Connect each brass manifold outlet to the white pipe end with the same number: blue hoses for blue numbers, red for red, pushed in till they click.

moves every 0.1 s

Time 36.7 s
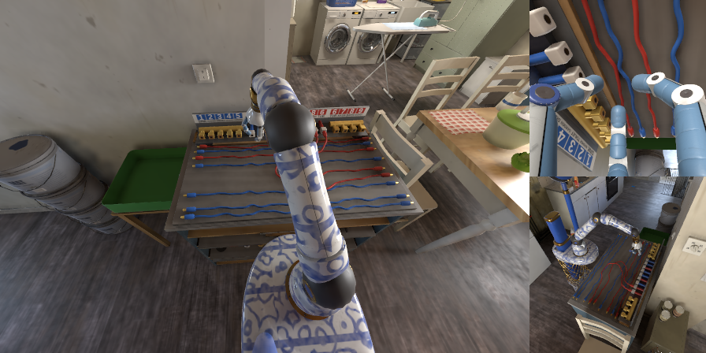C554 R484632405485598516437503422035t500475646i522513647m478514646e509556316 E496553

R440499488500461501500
R441498488500461500500
R441498488500462500500
R444498489500464501500
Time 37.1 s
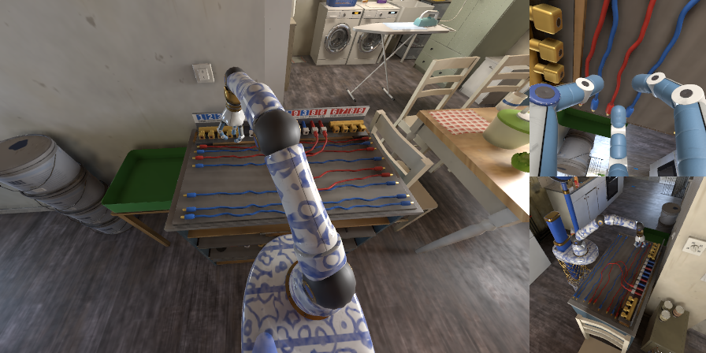C554 R459631400479598505488503401035t500475646i522513647m478514646e503563321 E496553

R454499491500471501500
R467500494500479501500
R483500496500489501500
R495500499
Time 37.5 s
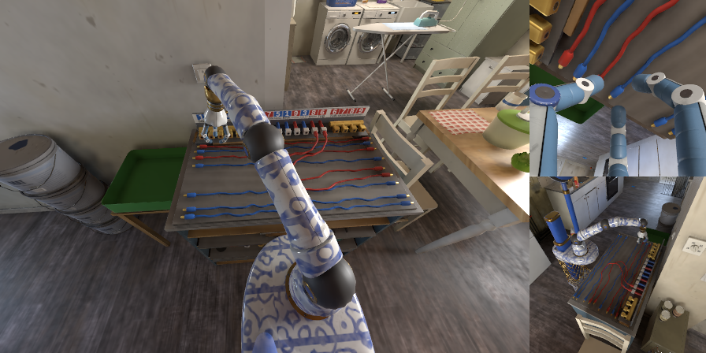C554 R445631397478598498521503402035t500475646i522513647m478514646e497574326 E496553

hold
hold
hold
R500499500
B500503500
